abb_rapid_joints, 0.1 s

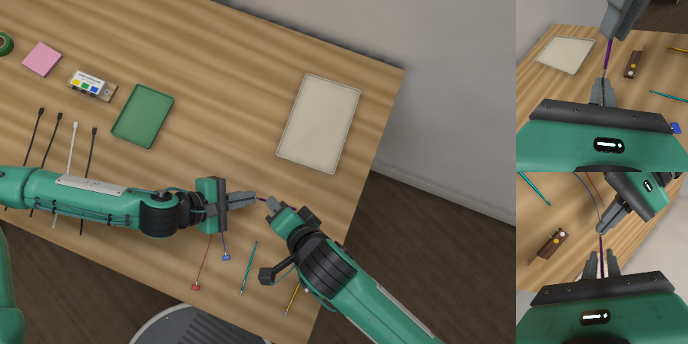R joints 71 27 -72 113 -118 62 -87, 554 74 133, 32 63 -71, 2 74 67, 18. L joints 57 59 -75 130 30 -43 -163, 549 138 72, 66 -53 -54, -75 -51 -42, 4. Torso joints 549. Camera 414 23 927, 22 15 -96, 54 -84 0
T_ROB_R: MoveAbsJ [70.6,26.6,-72.2,113.5,-118.3,62.0,-87.4], vmax, fine, tool0;
T_ROB_R: g_MoveTo 17.8;
T_ROB_L: MoveAbsJ [57.2,59.5,-75.2,130.5,30.2,-43.2,-162.8], vmax, fine, tool0;
T_ROB_L: g_MoveTo 3.7;
Set_torso [548.7];

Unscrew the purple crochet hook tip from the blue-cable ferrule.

T_ROB_R: MoveAbsJ [72.0,21.9,-70.5,111.0,-117.8,74.3,-63.9], vmax, fine, tool0;
T_ROB_R: g_MoveTo 18.4;
T_ROB_L: MoveAbsJ [57.2,59.5,-75.2,130.5,30.2,-43.1,-162.8], vmax, fine, tool0;
T_ROB_L: g_MoveTo 0.0;
